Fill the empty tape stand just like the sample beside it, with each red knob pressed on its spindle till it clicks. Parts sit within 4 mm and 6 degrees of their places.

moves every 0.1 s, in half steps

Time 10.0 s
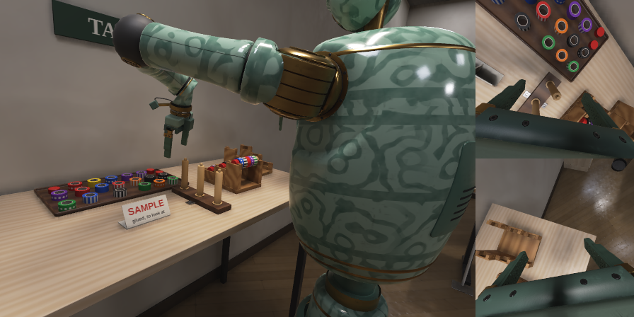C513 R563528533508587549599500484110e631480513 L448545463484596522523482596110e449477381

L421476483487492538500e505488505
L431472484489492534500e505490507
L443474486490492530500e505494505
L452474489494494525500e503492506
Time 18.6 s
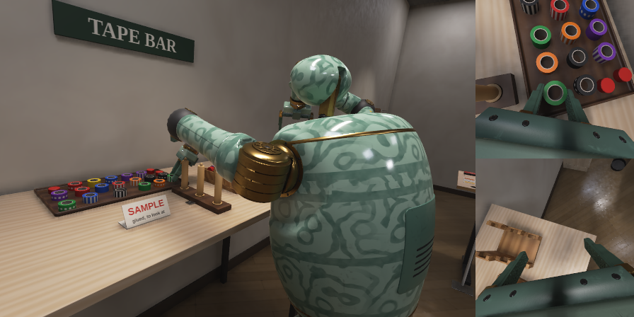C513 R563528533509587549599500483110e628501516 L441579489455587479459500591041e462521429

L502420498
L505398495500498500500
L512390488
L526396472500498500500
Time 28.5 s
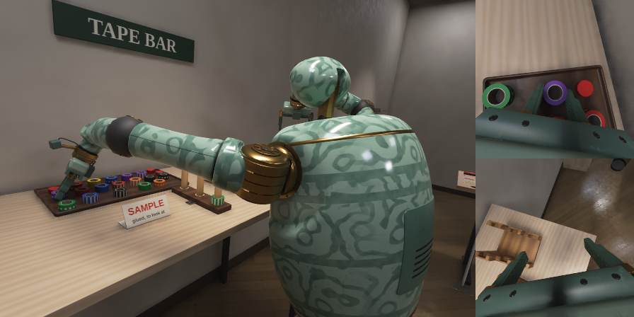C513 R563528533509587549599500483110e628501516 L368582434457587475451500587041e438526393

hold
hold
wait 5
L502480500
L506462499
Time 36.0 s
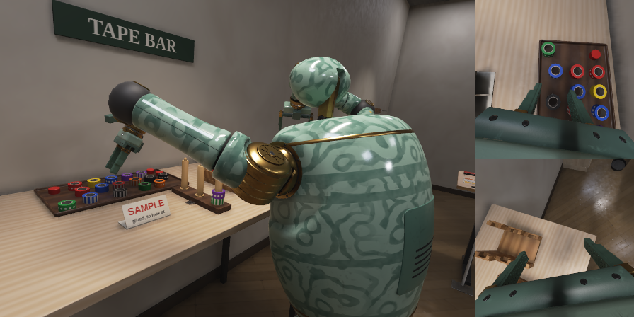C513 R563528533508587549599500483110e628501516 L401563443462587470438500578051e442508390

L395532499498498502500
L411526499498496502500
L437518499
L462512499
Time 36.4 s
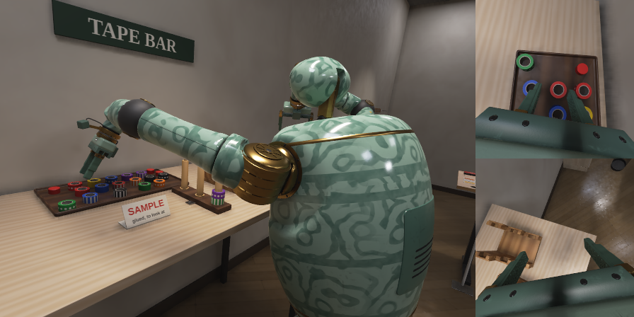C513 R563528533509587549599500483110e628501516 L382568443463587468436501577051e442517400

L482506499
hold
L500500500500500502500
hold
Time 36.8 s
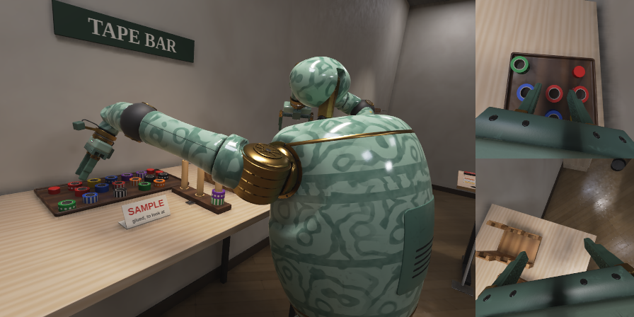C513 R563528533509587549599500483110e628501516 L380569443462587468436500577051e442518401

hold
hold
L500512500
L501528504
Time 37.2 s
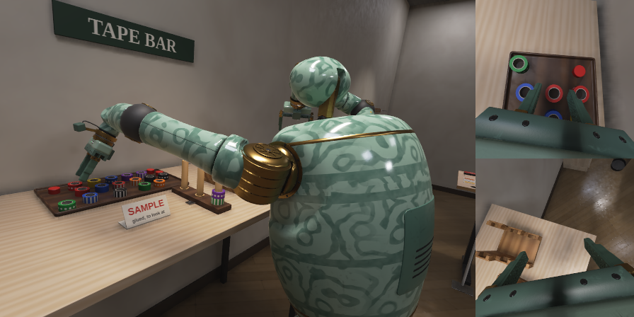C513 R563528533509587549599500483110e628501516 L380571443462587468436500577051e442519401

L499548506
L499558506
L500548502
L502530500
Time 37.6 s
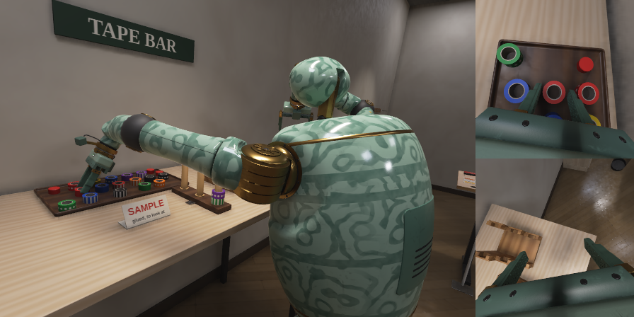C513 R563528533509587549599500483110e628501516 L379581445462587468436500577051e442525403

L502514500
L502504500500500500486
hold
hold
L500496500
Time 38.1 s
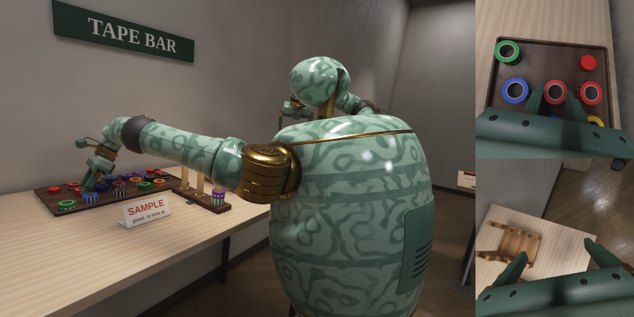C513 R563528533509587549599500483110e628501516 L380583445462587468436500577041e442526403

hold
hold
hold
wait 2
L502482498
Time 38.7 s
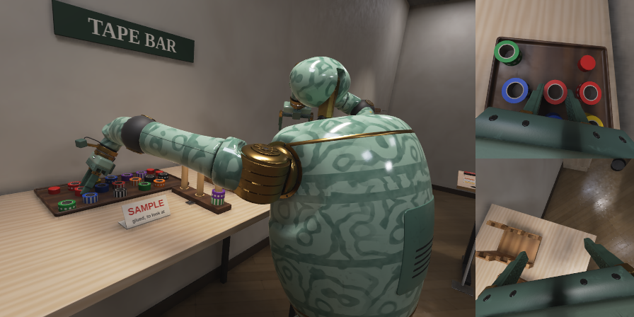C513 R563528533509587549599500483110e628501516 L379582445462587468436500577041e442526403

L506462497
L530442498
L560434497
L590440495
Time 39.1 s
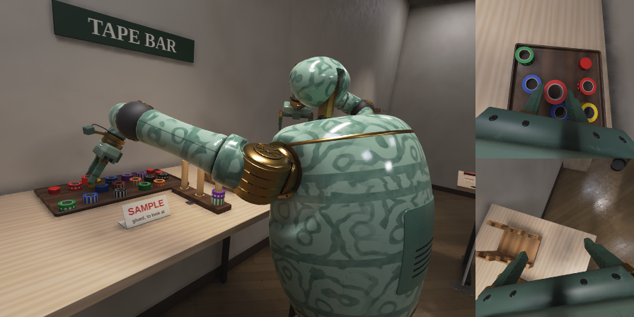C513 R563528533509587549599500483110e628501516 L388570444461586468436499577041e441517398

L610454494
L618462493
L622464493
L622464493
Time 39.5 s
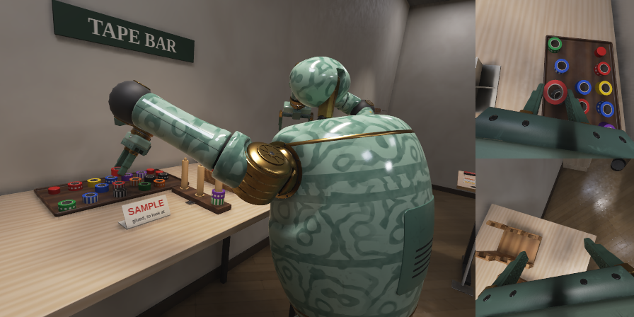C513 R563528533509587549599500483110e628501516 L413562443461586468436499577041e442507389

L622462493502498498500
L622462495
L622462495
L622462495
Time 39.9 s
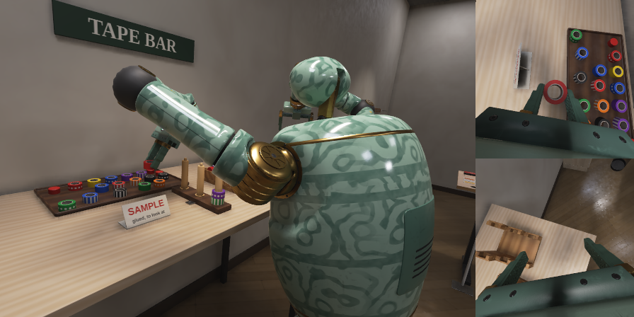C513 R563528533509587549599500483110e628501516 L438554441461586469436499577041e445499387

L622462493
L622464493
L622464495
L622470495
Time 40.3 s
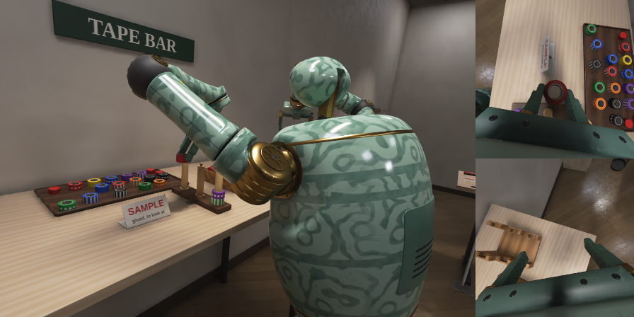C513 R563528533509587549599500483110e628501516 L464547439461586468436499577041e450493392

L622478495
L612496494
L596512494
L566516497
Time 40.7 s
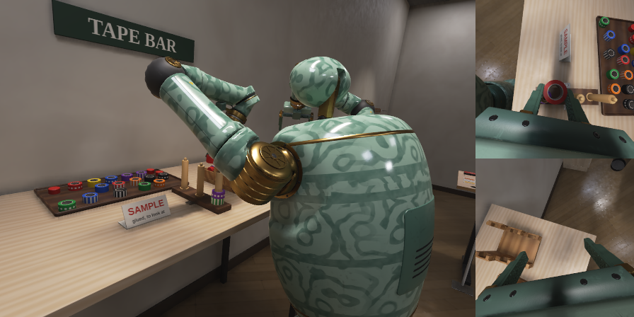C513 R563528533509587549599500483110e628501516 L486547438460586468436499577041e456492403

L542514496
L520508497
L508502499502500498500
L502500500
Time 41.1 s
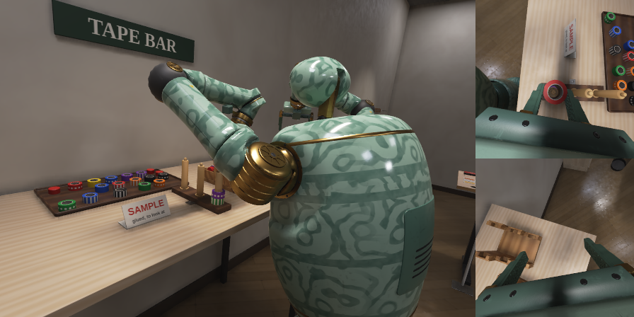C513 R563528533509587549599500483110e628501516 L489548438462587468436500577041e456494407

hold
hold
L502510500
L502522502
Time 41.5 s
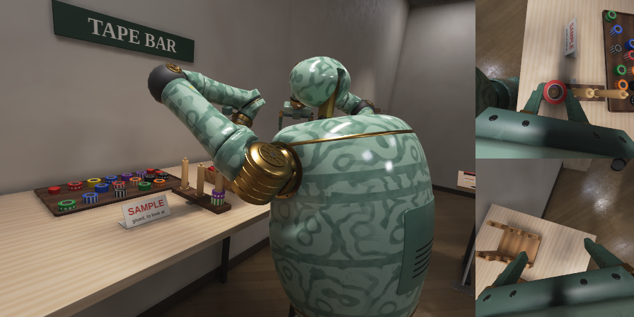C513 R563528533509587549599500483110e628501516 L489550438462587468436500577041e456495407

L502528502
L502530500
L502538498
L502548498
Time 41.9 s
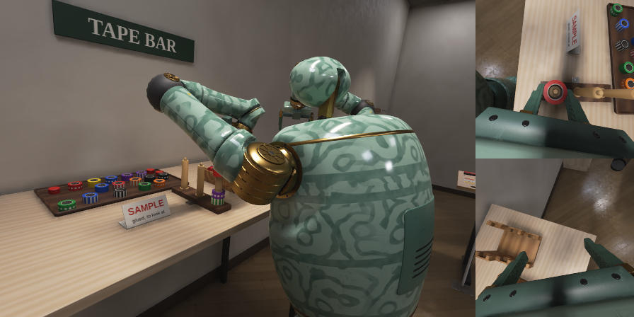C513 R563528533509587549599500483110e628501516 L489558438462587468436500577041e454500410

L502556500
L502556500
L502542498
L500524498
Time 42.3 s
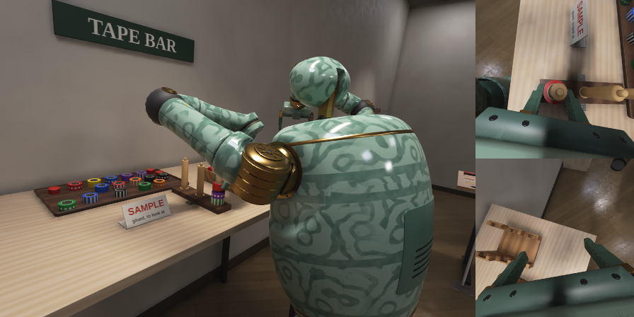C513 R563528533509587549599500483110e628501516 L490568438462587468436500577041e452508414

L500510500
L500504500500500500510
hold
hold
hold
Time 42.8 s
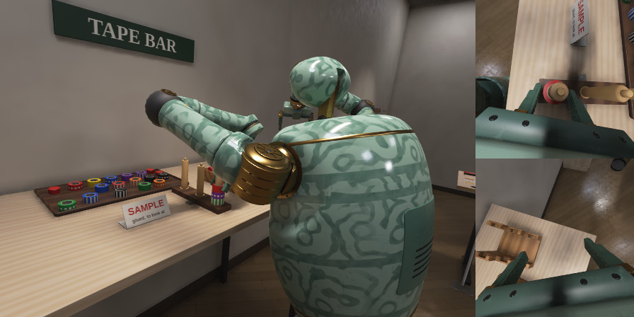C513 R563528533509587549599500483110e628501516 L489569438462587468436500577051e452510414

L502482500
L505458503
L507424507
L505400507
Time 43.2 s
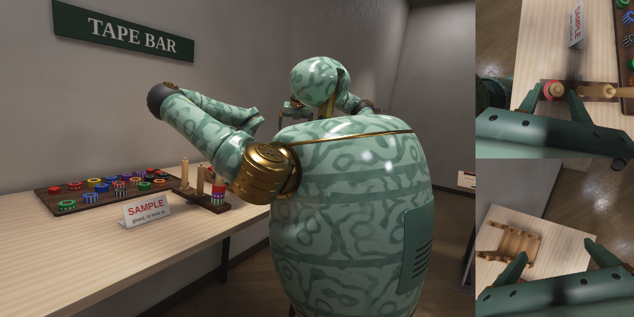C513 R563528533509587549599500483110e628501516 L490560439462587468436500577051e454503412

L479396509500496500500
L447412512500492500500
L411460513500488500500
L390508510500486500500
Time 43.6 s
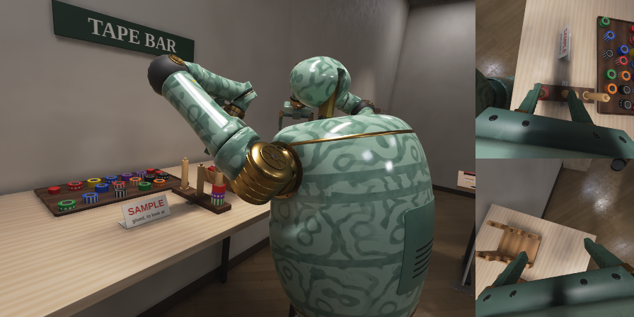C513 R563528533508587549599500483110e628501516 L480544442464587467432500573051e457490402

L380534507500486502500
L380542505500486502500
L380544505500486502500
L380546505498488502500
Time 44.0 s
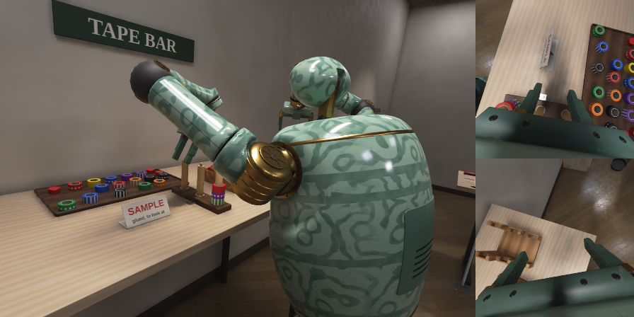C513 R563528533508587549599500483110e628501516 L455551444468587463425500566051e450496396

L380546507498488502500
L382546507500486502500
L381546505500486502500
L381546505498488502500
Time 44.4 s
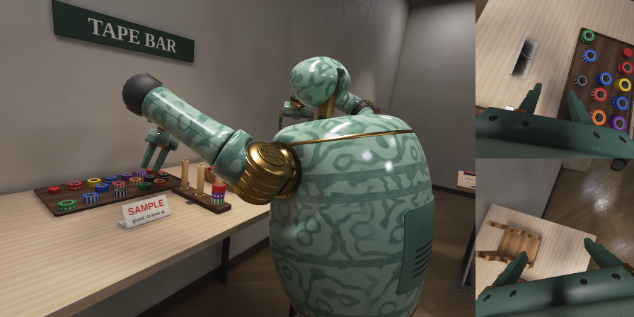C513 R563528533508587549599500483110e628501516 L430561446473587459418501557051e446503396

L392542505499488504500
L408534505501490504500
L434524503500494502500
L460516500500496502500
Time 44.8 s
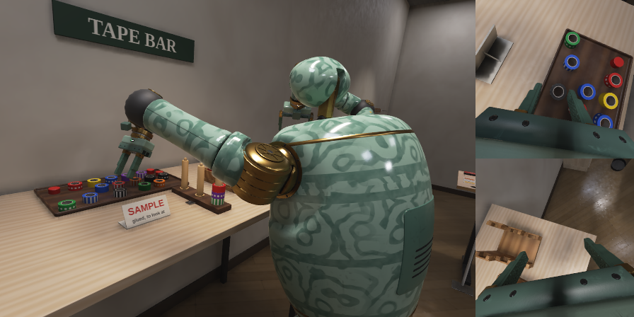C513 R563528533509587549599500483110e628501516 L410568447476587457414501551051e445511402

L482510501
hold
L500500500
hold
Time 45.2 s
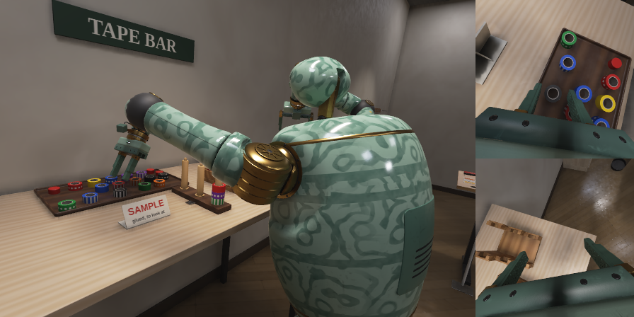C513 R563528533509587549599500483110e628501516 L408569448475587457414500550051e445512403

hold
L500514500
L500530502
L499548504
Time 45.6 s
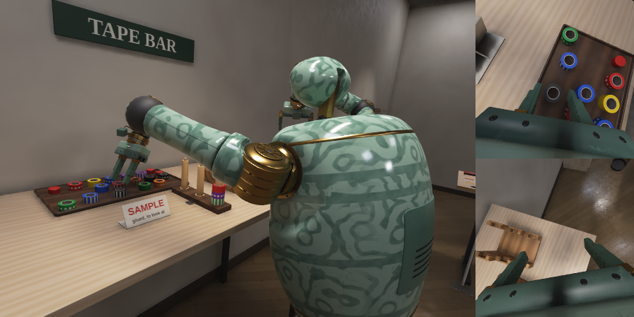C513 R563528533509587549599500483110e628501516 L408573448475587457414500550051e445514404

L501558504
L500550502
L500532500
L502514500
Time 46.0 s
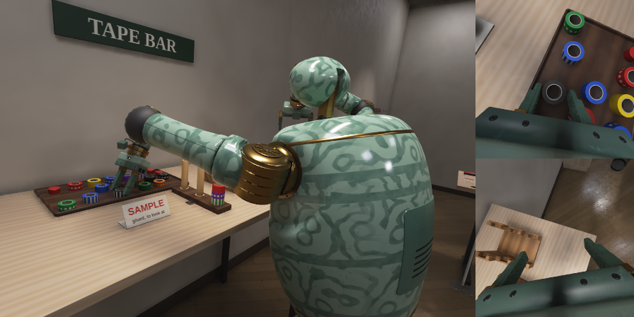C513 R563528533509587549599500483110e628501516 L408583449475587457414500550051e443520405

L502504498500500500486
hold
hold
L502498500
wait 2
L500498498
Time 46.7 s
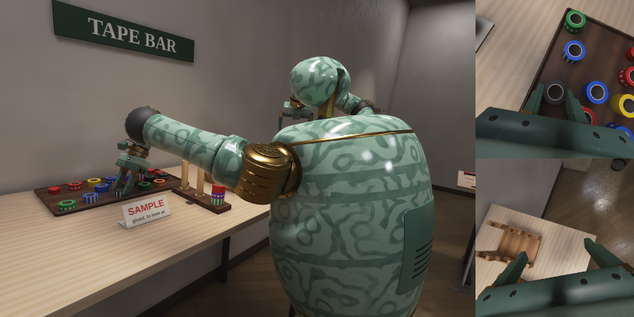C513 R563528533509587549599500483110e628501516 L408583449475587457414500550040e443520405

hold
hold
hold
L502482500
L506462499
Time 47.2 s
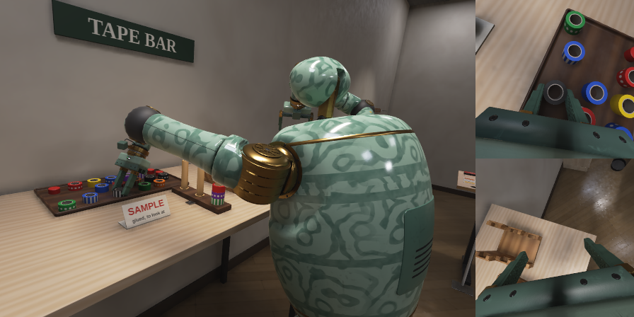C513 R563528533509587549599500483110e628501516 L408582449475587457414500550040e444520405

L528440498
L558426494
L587430489
L607442487
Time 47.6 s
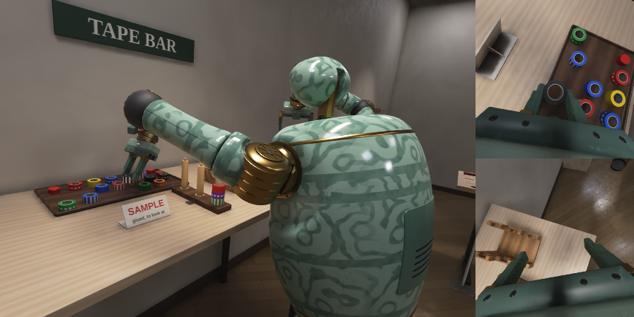C513 R563528533509587549599500483110e628501516 L419568447474587457414499551040e445509400

L613448486
L615448486
L617448485
L619448485
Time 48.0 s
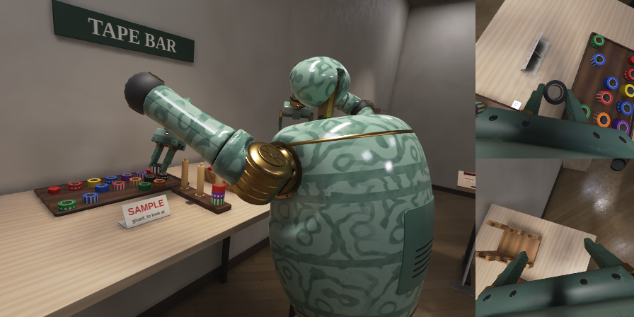C513 R563528533509587549599500483110e628501516 L443557444474586457414499551040e447500397

L619450485
L617450485
L619456487502498498500
L619466487e525476521
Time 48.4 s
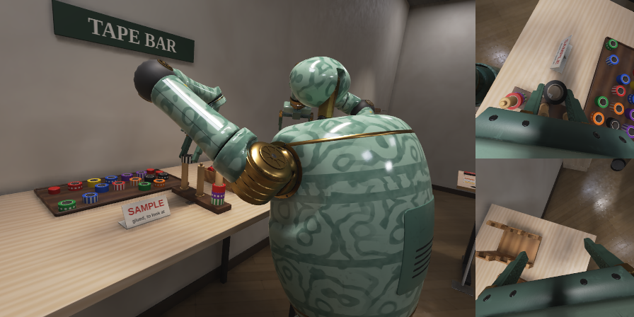C513 R563528533509587549599500483110e628501516 L468547441474587457414499550040e452494398

L611488486
L597506486
L567516490
L542514494
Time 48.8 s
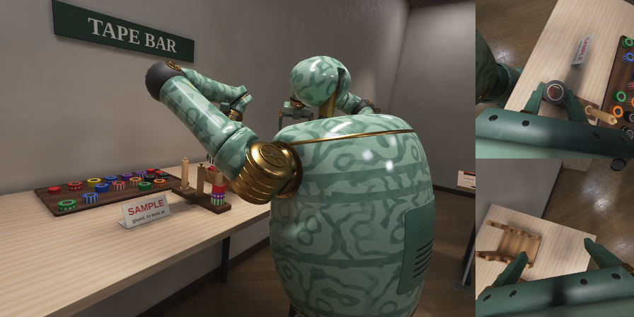C513 R563528533509587549599500483110e628501516 L487547438474586457414499550040e455494406

L520508497
L508502499
hold
hold
hold
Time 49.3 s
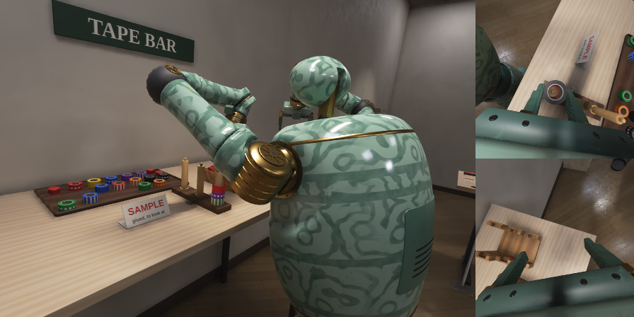C513 R563528533509587549599500483110e628501516 L489548438475587457413500550040e455496407

L502512500
L502524500
L502532500
L500534500
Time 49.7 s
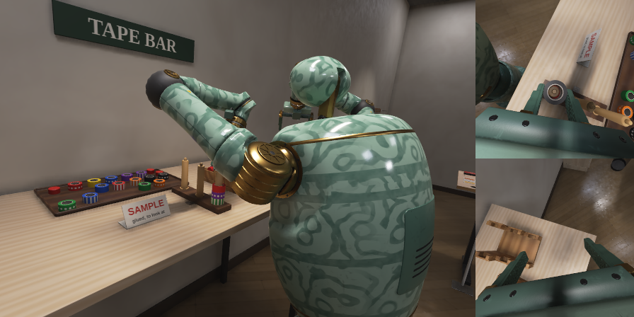C513 R563528533509587549599500483110e628501516 L490553438475586457413500550040e454499409

L502542498
L502548498
L502540498
L500526500
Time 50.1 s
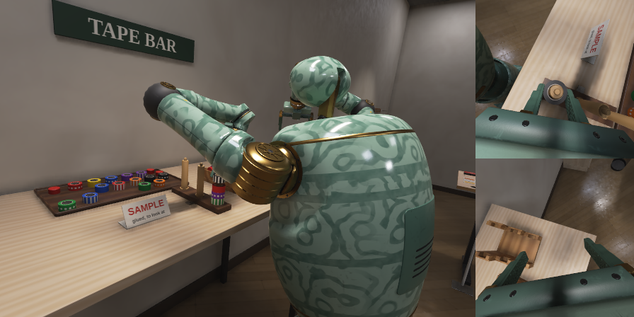C513 R563528533509587549599500483110e628501516 L490562438475586456413500550040e452506411

L500514500
L500506498500500500510
hold
hold
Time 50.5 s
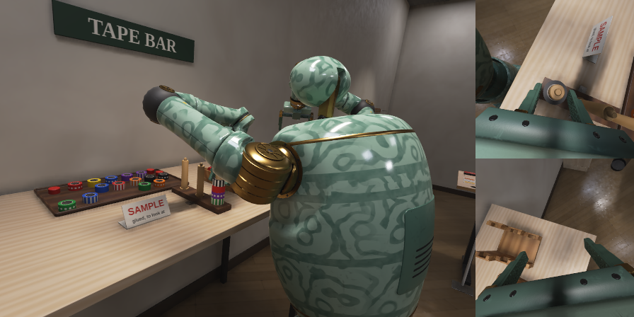C513 R563528533509587549599500483110e628501516 L489564438475586456413500550050e452507412

L502498500
hold
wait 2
L502484500
L503464504
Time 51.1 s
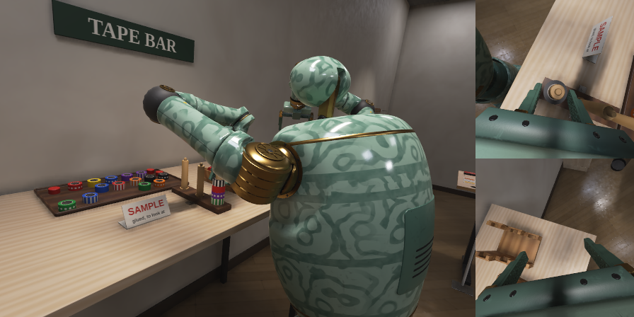C513 R563528533509587549599500483110e628501516 L490563438475586457413500550050e452507412

L503434508
L496412513500504500500
L465418523502512498500
L432442532504520497500
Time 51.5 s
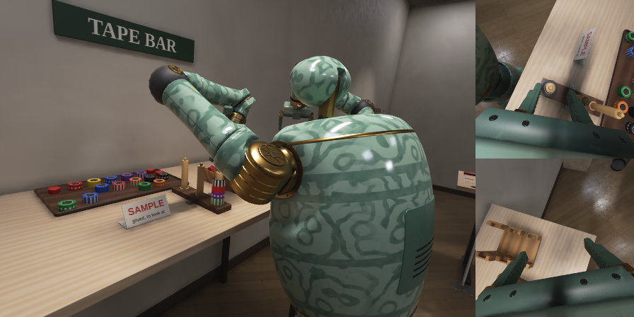C513 R563528533509587549599500483110e628501516 L487547441474587458415500553050e457494407

L404482536504524497500
L392514536504528497500
L386530537502530498500
L386532537502530500500
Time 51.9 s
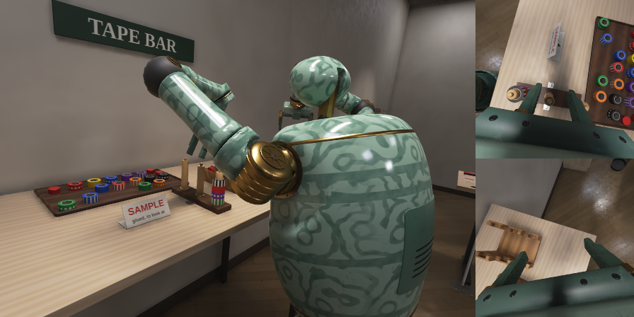C513 R563528533509587549599500483110e628501516 L466547450470589465427502569050e455492402

L388532536504530501500
L388532536504532501500
L388534536502532502500
L388534536500530502500
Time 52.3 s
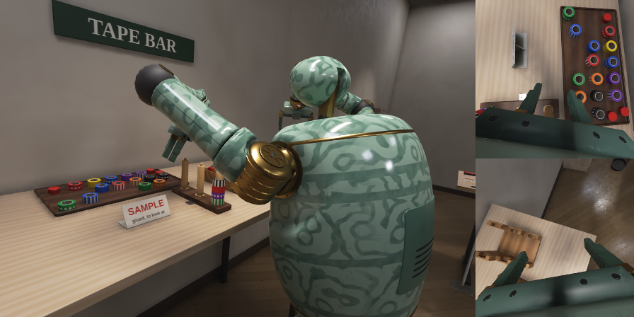C513 R563528533508587549599500483110e628501516 L442554458463589475444501583050e451497401

L388532536500530502500
L386532537501532504500
L388534536501532504500
L388534536501530504500
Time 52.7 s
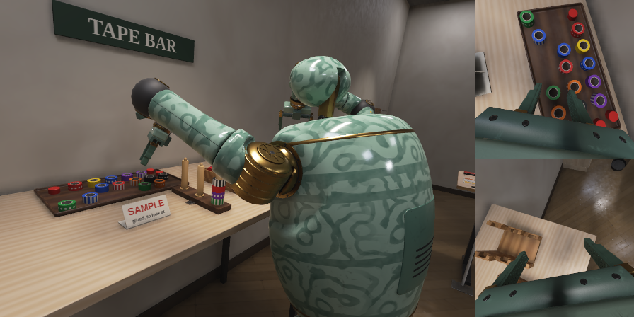C513 R563528533508587549599500483110e628501516 L418560466458589483464500593050e448505403

L388534538501530506500
L390532536499530506500
L404528532499528506500
L419524528499522506500
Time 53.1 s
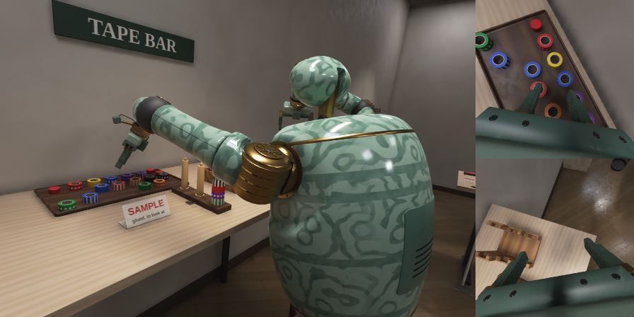C513 R563528533509587549599500483110e628501516 L395566474453588492484500599050e448515411

L442518520501516506500
L466512513501510504500
L485506506
L496504503500502502500
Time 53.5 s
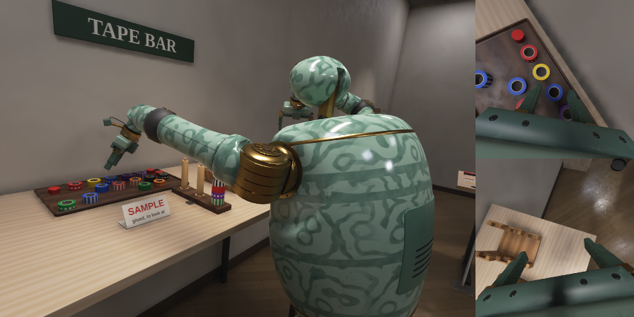C513 R563528533509587549599500483110e628501516 L387569477451587496491500600050e450521417

hold
hold
L500498498
hold
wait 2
